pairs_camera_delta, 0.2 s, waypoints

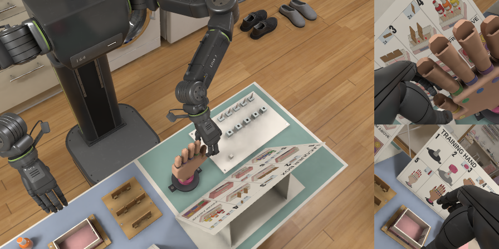R -344 169 865, -4 53 85, 62 68 -39, 81, tips 13 -10 103, 18 89 104, 3 90 105, -11 90 102, -24 88 86. L 54 73 1049, -7 53 85, -66 -66 36, 33, tips 13 -16 105, 20 -62 105, 5 -61 105, -8 -34 52, -18 -33 47. Base. Camera 1880, 4 -53 -85

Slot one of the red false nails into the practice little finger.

R: position x=+0 y=+0 z=+0 | L: position x=+1 y=-1 z=-2 grip=+1 thumb thumb_x=+0 thumb_y=+0 thumb_z=+0 index index_x=+0 index_y=+0 index_z=+0 middle middle_x=+0 middle_y=+0 middle_z=+0 ring ring_x=+0 ring_y=+0 ring_z=+3 little little_x=+0 little_y=+0 little_z=+1 | base forward=+0 left=+0 turn_left=+0.0
